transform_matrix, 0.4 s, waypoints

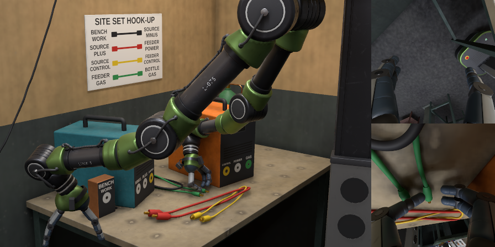R 439 -431 10, -37 -5 -93, -17 -98 12, 27, tips 0 -23 129, 12 21 130, -12 21 130. L 599 222 83, 2 -1 -100, -85 -52 -1, 126, tips 0 75 145, 12 -74 147, -12 -74 147. Base. Camera -123 1283 712, 34 -91 -24, -94 -35 0
right matrix: 0.912 -0.169 -0.373 0.439 -0.200 -0.979 -0.045 -0.431 -0.358 0.116 -0.927 0.010; gripper: 0.027; thumb: 0.000 -0.023 0.129; index: 0.012 0.021 0.130; middle: -0.012 0.021 0.130
left matrix: 0.523 -0.852 0.020 0.599 -0.852 -0.523 -0.005 0.222 0.015 -0.015 -1.000 0.083; gripper: 0.126; thumb: 0.000 0.075 0.145; index: 0.012 -0.074 0.147; middle: -0.012 -0.074 0.147
base: 0.000 0.000 0.000

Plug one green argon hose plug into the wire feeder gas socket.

right matrix: 0.913 -0.169 -0.372 0.438 -0.200 -0.979 -0.047 -0.435 -0.357 0.117 -0.927 0.008; thumb: 0.000 -0.022 0.129
left matrix: 0.523 -0.852 0.021 0.599 -0.852 -0.523 -0.006 0.222 0.016 -0.015 -1.000 0.083
